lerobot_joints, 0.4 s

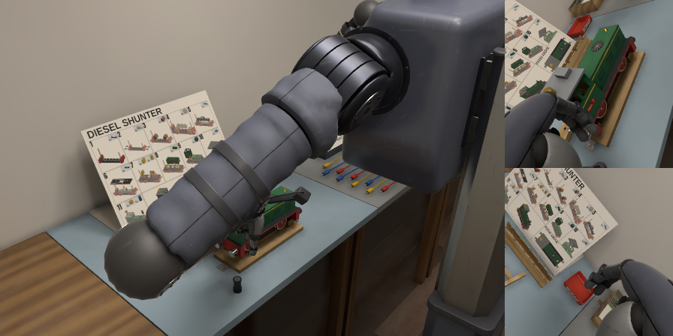R joints 52 85 -57 130 67 -55 30, 439 -300 333, 0 0 -100, 94 34 0, 78, tips 15 0 124, 24 93 126, 7 93 126, -10 40 66, -21 39 59. L joints 24 59 -78 132 8 -48 47, 309 124 125, 1 -4 -100, -76 65 -3, 32, tips 15 -23 124, 23 -71 125, 6 -70 125, -10 -40 66, -22 -39 59. Torso joints 819. Base. Camera -257 766 774, 58 -66 -48, -75 -66 0
{"right_j1.pos": 51.7, "right_j2.pos": 85.2, "right_j3.pos": -56.9, "right_j4.pos": 130.4, "right_j5.pos": 66.8, "right_j6.pos": -55.0, "right_j7.pos": 30.5, "right_grip.pos": 81, "right_thumb_x.pos": 14.7, "right_thumb_y.pos": 0.4, "right_thumb_z.pos": 124.4, "right_index_x.pos": 24.1, "right_index_y.pos": 93.2, "right_index_z.pos": 125.8, "right_middle_x.pos": 6.7, "right_middle_y.pos": 93.2, "right_middle_z.pos": 125.7, "right_ring_x.pos": -9.6, "right_ring_y.pos": 40.0, "right_ring_z.pos": 65.8, "right_little_x.pos": -21.2, "right_little_y.pos": 38.8, "right_little_z.pos": 59.4, "left_j1.pos": 24.4, "left_j2.pos": 59.3, "left_j3.pos": -78.4, "left_j4.pos": 132.3, "left_j5.pos": 8.2, "left_j6.pos": -48.2, "left_j7.pos": 47.2, "left_grip.pos": 34, "left_thumb_x.pos": 14.9, "left_thumb_y.pos": -23.3, "left_thumb_z.pos": 124.1, "left_index_x.pos": 23.5, "left_index_y.pos": -70.6, "left_index_z.pos": 125.4, "left_middle_x.pos": 5.9, "left_middle_y.pos": -70.3, "left_middle_z.pos": 125.4, "left_ring_x.pos": -10.1, "left_ring_y.pos": -40.3, "left_ring_z.pos": 65.7, "left_little_x.pos": -21.7, "left_little_y.pos": -39.1, "left_little_z.pos": 59.1, "t1.pos": 819.0, "forward.pos": 0.0, "left.pos": 0.0, "turn_left.pos": 0.0}

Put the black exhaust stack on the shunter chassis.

{"right_j1.pos": 51.6, "right_j2.pos": 85.2, "right_j3.pos": -56.9, "right_j4.pos": 130.4, "right_j5.pos": 66.7, "right_j6.pos": -54.9, "right_j7.pos": 30.5, "right_grip.pos": 81, "right_thumb_x.pos": 14.8, "right_thumb_y.pos": -0.2, "right_thumb_z.pos": 124.4, "right_index_x.pos": 24.1, "right_index_y.pos": 92.9, "right_index_z.pos": 125.8, "right_middle_x.pos": 6.7, "right_middle_y.pos": 93.2, "right_middle_z.pos": 125.8, "right_ring_x.pos": -9.8, "right_ring_y.pos": 39.9, "right_ring_z.pos": 65.0, "right_little_x.pos": -20.9, "right_little_y.pos": 38.9, "right_little_z.pos": 59.0, "left_j1.pos": 11.3, "left_j2.pos": 51.1, "left_j3.pos": -71.6, "left_j4.pos": 130.7, "left_j5.pos": -10.7, "left_j6.pos": -68.5, "left_j7.pos": 72.2, "left_grip.pos": 34, "left_thumb_x.pos": 15.1, "left_thumb_y.pos": -23.9, "left_thumb_z.pos": 124.1, "left_index_x.pos": 23.5, "left_index_y.pos": -70.6, "left_index_z.pos": 125.4, "left_middle_x.pos": 5.8, "left_middle_y.pos": -69.5, "left_middle_z.pos": 125.3, "left_ring_x.pos": -10.2, "left_ring_y.pos": -40.4, "left_ring_z.pos": 65.5, "left_little_x.pos": -21.5, "left_little_y.pos": -39.2, "left_little_z.pos": 59.1, "t1.pos": 819.2, "forward.pos": 0.0, "left.pos": 0.0, "turn_left.pos": 0.0}
